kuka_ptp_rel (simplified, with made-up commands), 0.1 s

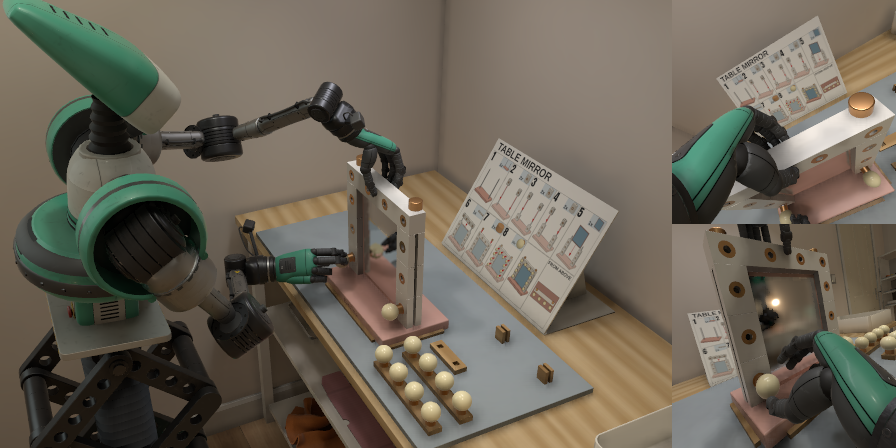R joints 37 -6 -85 68 -58 -98 149, 491 102 85, 91 14 -39, 35 -77 54, 46, tips 15 16 124, 24 77 125, 6 78 125, -10 39 63, -21 39 57. L joints 76 21 -55 96 44 -91 61, 565 -1 300, 0 -19 -98, -100 -1 0, 30, tips 15 -24 124, 21 -69 125, 4 -70 125, -13 -70 122, -27 -70 109. Torso joints 264. Base. Camera -106 -1275 1026, 35 80 -49, 91 -41 -2

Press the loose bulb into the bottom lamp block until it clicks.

R: PTP_REL {A1 0.25, A2 0.77, A3 0.34, A4 0.73, A5 0.17, A6 0.36, A7 -0.21}
R: GRIP(46.1)
L: GRIP(15.2)
